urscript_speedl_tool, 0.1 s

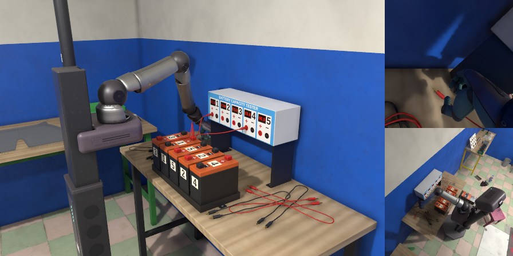R 86 638 1672, 1 100 6, 99 0 -15, 12, tips 17 28 106, 17 66 108, 6 44 74, -10 40 66, -22 39 59. Base. Camera 1502, -1 32 95, 100 2 0

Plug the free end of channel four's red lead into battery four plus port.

speedl(in_tool([-0.006, 0.002, 0.022, -0.01, 0.00, 0.20]), a=5)
rq_move(223)
set_thumb([0.000, 0.000, 0.000])
set_index([0.000, 0.000, 0.000])
set_middle([0.000, 0.000, 0.000])
set_ring([0.000, 0.000, 0.000])
set_little([0.000, 0.000, 0.000])
set_base([0.000, 0.000, 0.00])
